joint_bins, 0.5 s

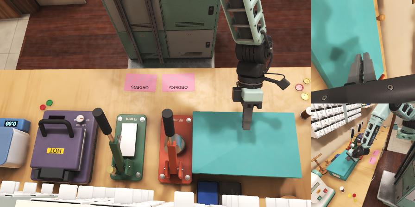R joints -56 59 -1 94 -99 39 55, 698 314 152, 76 -1 -64, 64 0 76, 4. Torso joints 760. Camera 900 162 913, -33 -15 -93, -6 99 -14

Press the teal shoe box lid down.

169 141 159 86 202 111 19 0 128
